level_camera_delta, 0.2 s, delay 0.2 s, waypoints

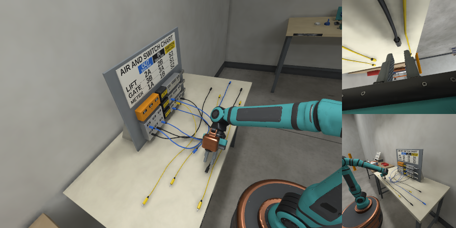R 89 705 446, -38 66 -65, 87 0 -50, 22. Camera 756, -9 65 75, 99 13 0

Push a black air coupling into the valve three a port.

R493526487499498500500
